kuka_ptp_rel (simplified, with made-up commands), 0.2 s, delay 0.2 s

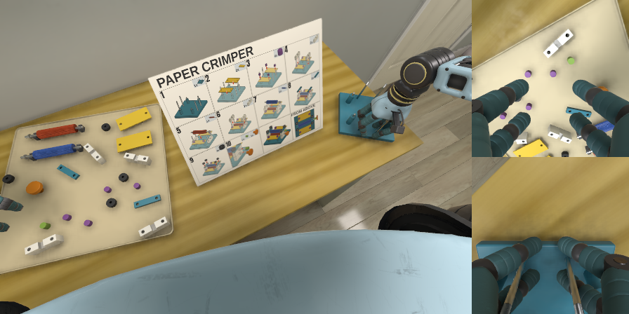R joints 96 86 -121 98 86 -64 -53, 396 -477 43, 0 0 -100, 40 92 0, 14, tips 19 -15 131, 19 15 131, -19 14 131, -19 -19 132. L joints 88 107 -86 136 -89 90 91, 306 381 194, 0 0 -100, 47 88 0, 40, tips 19 28 131, 19 -28 131, -19 -28 131, -19 28 131. Torso joints 761. Base. Head -13 63. Camera 121 -18 600, 44 -10 -90, -22 -98 0

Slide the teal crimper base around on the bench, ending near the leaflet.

R: PTP_REL {A1 -1.12, A2 0.56, A3 0.18, A4 5.72, A5 -3.09, A6 -0.38, A7 14.49}
R: SET_middle({middle_x 0.0, middle_y 1.1, middle_z 0.4})
R: SET_ring({ring_x 0.0, ring_y 1.1, ring_z 0.1})
L: PTP_REL {A1 -0.04, A2 -0.15, A3 -0.05, A4 -0.23, A5 -0.02, A6 -0.04, A7 -0.09}
L: GRIP(40.0)
SET_base({forward -0.4, left 0.0, turn_left -0.05})
